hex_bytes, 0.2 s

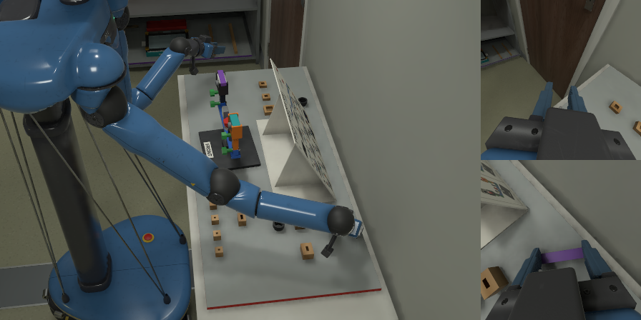R 316 1316 1075, 24 80 55, 91 0 -41, 73. L -81 1221 1885, 57 45 69, 77 0 -64, 30. Base. Camera 1348, 0 70 72, 100 0 0

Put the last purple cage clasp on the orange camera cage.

88080275A80080080056A8B87F979A800800800AD0800800800
